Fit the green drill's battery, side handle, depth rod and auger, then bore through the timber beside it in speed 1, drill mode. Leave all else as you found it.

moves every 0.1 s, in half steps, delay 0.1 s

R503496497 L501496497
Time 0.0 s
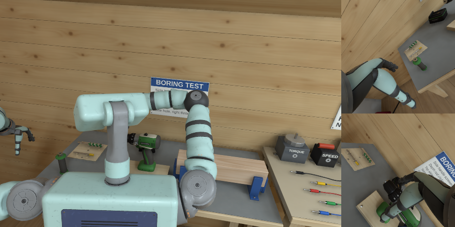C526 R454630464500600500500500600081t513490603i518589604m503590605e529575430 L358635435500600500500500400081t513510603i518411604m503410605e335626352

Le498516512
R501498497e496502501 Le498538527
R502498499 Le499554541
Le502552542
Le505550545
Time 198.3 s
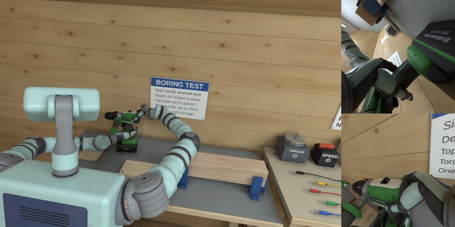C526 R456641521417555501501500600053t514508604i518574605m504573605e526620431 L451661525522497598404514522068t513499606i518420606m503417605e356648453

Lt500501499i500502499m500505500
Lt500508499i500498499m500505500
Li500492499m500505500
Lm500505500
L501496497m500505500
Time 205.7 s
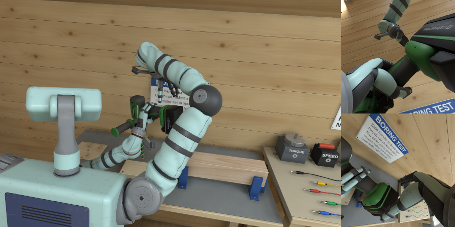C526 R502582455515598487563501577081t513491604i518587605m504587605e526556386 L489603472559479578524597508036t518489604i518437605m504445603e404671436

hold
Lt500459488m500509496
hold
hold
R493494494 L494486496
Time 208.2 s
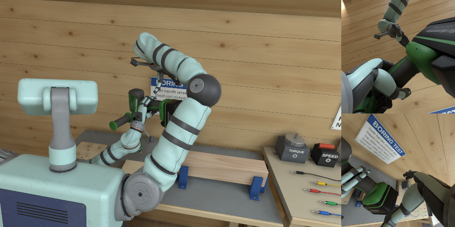C526 R501571454515598487563500577081t512469589i518610590m504611591e522544381 L488592470560479577524597508036t515489603i518437605m503445603e406664428

R497456497e488456498 L496448501e508450482
R496462500e492460501 L499454503e505452485
R496460500e492460501 L498454501e506452487
R497460497e491460499 L497452497e504452488
R495460493e491460499 L497452497e504452488
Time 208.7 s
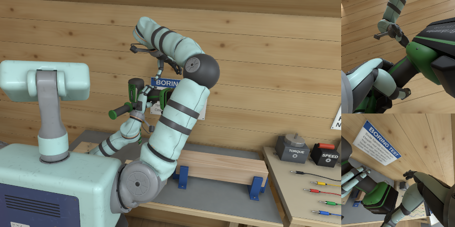C526 R502560455515598487563500577081t512469589i518610590m504611591e520532379 L488581471560479577523597508036t515489603i518437605m503445603e406652424

R495460493e492460501 L497454497e504450490
R497462497e493460503 L497458499e503452490
R496472500500500500500e496464506 L498466501494500502500e502454488
R496486500e497478508 Le500476489
L498488501
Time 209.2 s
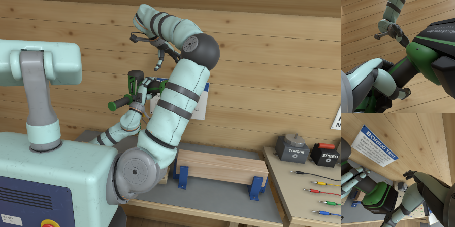C526 R502553455515598487563501577081t512469589i518610590m504611591e518522379 L488574472560479577524597507036t515489603i518437605m503445603e405641421

hold
R496494495500500500500
hold
hold
B500497500
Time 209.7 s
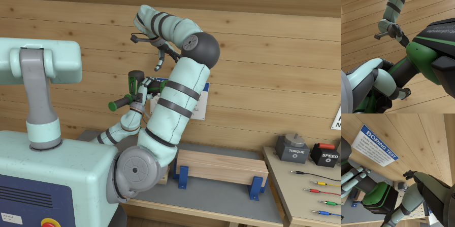C526 R502553456515598486563501577081t512469589i518610590m504611591e518522379 L489575472560480578524597507036t515489603i518437605m503445603e405642421

R494492491 B499489500
B498478500
B498468500
B498459500
B497451500
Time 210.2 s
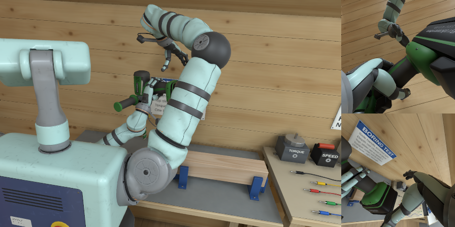C526 R514553452516598486563501577081t512469589i518610590m504611591e532522375 L500574469560479577524597507036t514489603i518437605m503445603e419641418

B496444500
B496439500
B496436500
B496435500
B496435500
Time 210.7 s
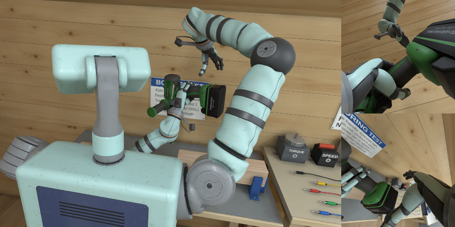C526 R548553444515598486563501577081t512469589i518610590m504611591e564522367 L535574461560480578524597507036t514489603i518437605m503445603e452641410

B496436500
B496439500
B497444500
B497451500
B497459500
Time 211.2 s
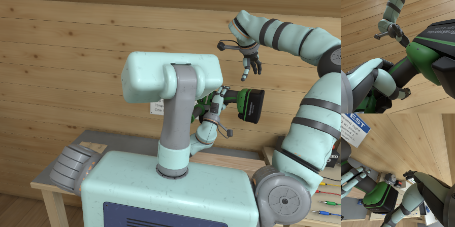C526 R581553437515598486563501577081t512469589i518610590m504611591e595522360 L568574453560480578523597507036t514489603i518437605m503445603e483642402

B498467500
B499477500
B499488500
hold
hold
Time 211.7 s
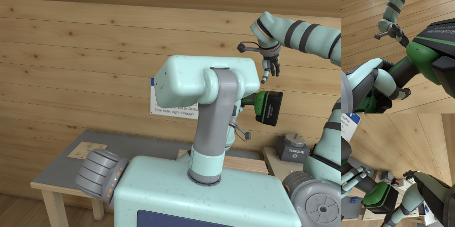C526 R591553434515598486563501577081t512469589i518610590m504611591e606522358 L578574451560480578524597507036t514489603i518437605m503445603e493642400

hold
hold
hold
hold
hold
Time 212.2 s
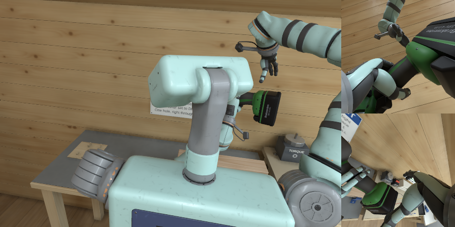C526 R590553434515598486563501577081t512469589i518610590m504611591e606522358 L577574451560480578524597507036t514489603i518437605m503445603e494641400

hold
hold
hold
R500514500500494500500t501504504i500495504m500495504 L499504503500502506500e485492517
R509534505502488499500i500496502m500498501 L504522509503502507500e471486531
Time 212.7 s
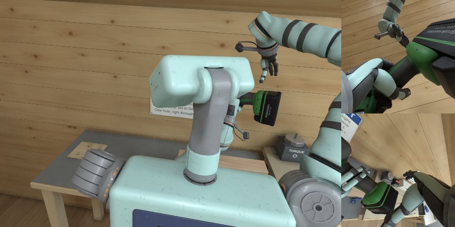C526 R590554435516598487562501579081t512470589i518609590m504610592e607523358 L577575451560479577523597508036t515489603i518437605m503445603e492641401

R510540509502488499500t500501502i500498502m500498502 L504528516501502508500e472484533
R508538510500488500500t500505504i500495504m500495504 L504526516501502508500e476484527
R505536507500488500500t500509507i500491508m500490508 L499518507e486490514
R501532502501490497500t500508506i500497502m500498501 L496512500
R499526496502494499500t500512506i500491503m500495501 L496502495497500503500
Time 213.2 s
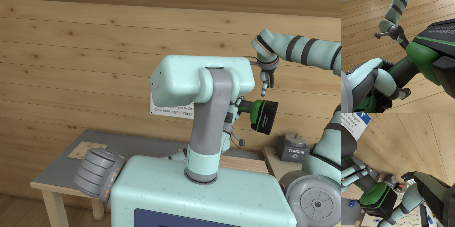C526 R593566439518598489553500585081t513479598i518601598m504602598e614528360 L578585455562478575520597511036t515489603i518437605m503445603e486639406

R497520493t500497498i500496502m500496503 L496494495
R498512494t500497498m500497503
R496504495t500497499m500498503
R496498495t500502501m500499501 L497488497
R496496495t500509504i500493503m500495502
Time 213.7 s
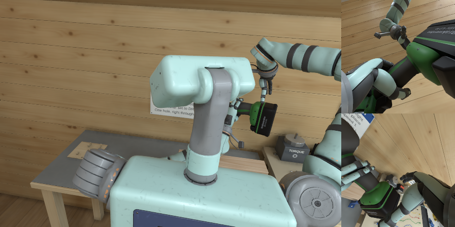C526 R594571439517598489552500586081t513480598i518597599m504598601e616529360 L578586455562479575520597512036t515489603i518437605m503445603e486639406

Rt500500499i500500501m500499500
Rt500499500i500502500
Ri500503498
hold
R497504493t500501500 L499490498
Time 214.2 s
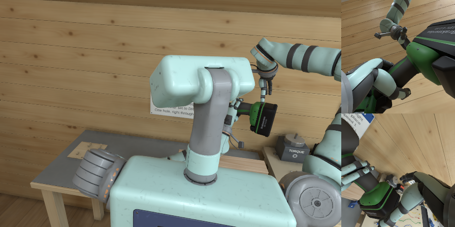C526 R594571439517598489552500586081t513481599i518596600m504597601e616529360 L578586454562478575520597512036t515489603i518437605m503445603e486640406

R499522492t500501500 L499496498
R503534490t500503501 L499500498497502503500
R503536490t500509503i500496502m500497501 L499502498
R503532490t500501501i500498502m500498502 L499498498
R501528491t500510503i500494502m500496501
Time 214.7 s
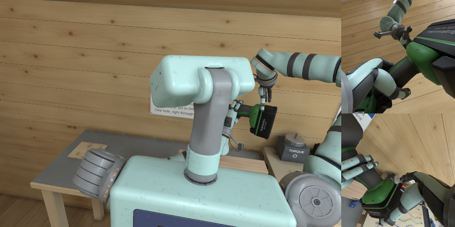C526 R596580438517598489552500586081t513487601i518595601m504596602e620532361 L579589455563478575520597512035t515489603i519437605m503445603e486640406

R499524492t500497499i500501500m500499501
R500522494t500500501i500497503m500496503 L496490500497500503500
R500514494499500498500i500504499 L496490500
Rt500503502m500495502
Rt500512503i500490503m500496500
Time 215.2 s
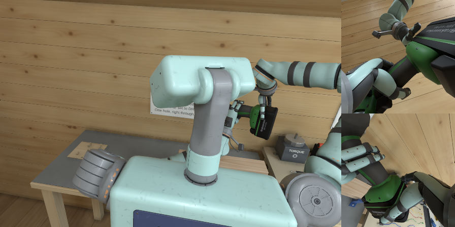C526 R597586437518598489552500586081t512487602i518597601m504591605e621534362 L579589455563479575519598511035t515489603i519437605m503445603e486640406

R494496496t501526503i499479506m500492500
Rt502539501i499469506m500488501
Rt502545496i499462504m500486500
R496498495500500500500t502542495i499458503m500488500
Rt503550493i499450502m500480499
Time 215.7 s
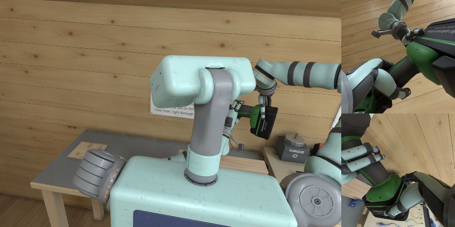C526 R597585437519598490551499586077t512500605i517594601m504583605e621534362 L579589455563479575519598511035t515489603i519437605m504445603e486640406

Ri499449501
hold
hold
hold
L491498495502500499500t501468494i499514498m500507498
Lt500489499i499505499m500502499
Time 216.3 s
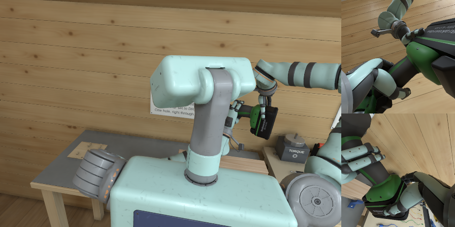C526 R596585437519598491551498586077t512500605i517595601m503583606e622534361 L579589455563479575519597512036t515489603i519437606m503445603e486639406

Lt500501500i500501500m500500499
Lt500501500i500499500m500500499
Lt500501500m500499500
Li500498500m500498500
Lt499503500i500494500m500492500
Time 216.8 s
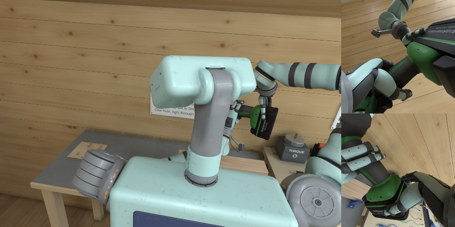C526 R597586437519598492551497586077t512500605i517595601m503583606e622534361 L579589454563478575519597513042t516494604i519434606m503443603e486639406

Rt504548492i500447501 Lt497509501i499486500m500480501
Lt496515499i499484499m500472500
Lt496517497i499486500m500476501
Lt497513495i500489498
Lt499505499
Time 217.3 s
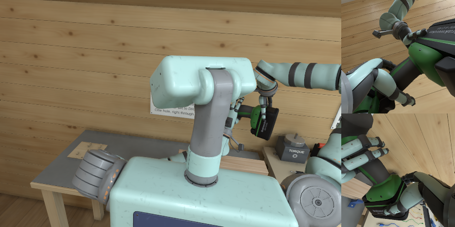C526 R597586437519598491552498585076t512501605i517595601m503583606e622534362 L579589454563478575519597512081t512512602i518415605m503413605e486639406

Lt501498501i500497499
Lt501495502
R491494499t503547492i500445500 Lt501496502
hold
hold
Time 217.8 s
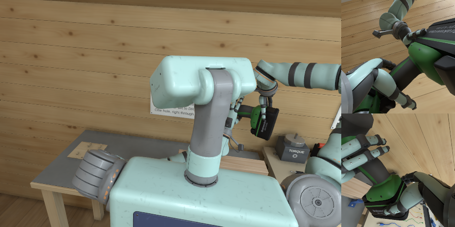C526 R597586437518598490552499585076t512501605i517595601m503583606e622534362 L579589454563479575519597512081t513511603i518411604m503410605e486640406

hold
hold
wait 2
R491492499 L494498496499496498500
R491488499 L491502493497490497500
R493486499t502547493i500444500 L490506491495484493500e515510483
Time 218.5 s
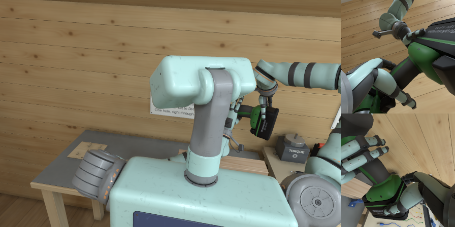C526 R597586437518598490552499585076t513500605i517595601m503583606e621534362 L578590454561479576519597512081t513511603i518411604m503410605e486640406

R493486499 L487508490495480493500e516506485
L485508489495478498500e507504491
R494486496 L482506492495480504500e499502498
Rt500546493 L478504498496482510500e490504502
L475504503498484516500e484506502
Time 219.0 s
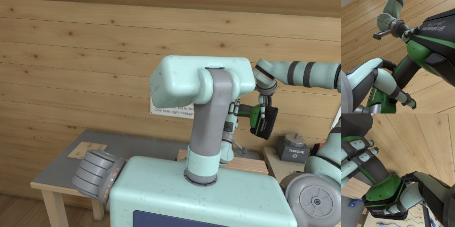C526 R597585437519598490552499585076t514500605i517595601m503583606e621534362 L574593454545484588516598510081t513511603i518411604m503410605e487643403

L477502503498488516500
L481500501498492512500
Rt498546493i500443499 L487498501499494507500
L491498499499496503500i499502501
hold
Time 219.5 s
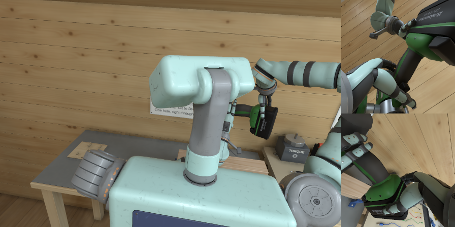C526 R597585437519598490552499585076t514500605i518595601m504583606e621534362 L570594455539489591505599509081t513511603i519409603m503410605e484644402

hold
Li499504501
Li499505501
hold
Li499505501
hold
Li499506502
Rt497546493i498442499 Li499508502
Li499510503
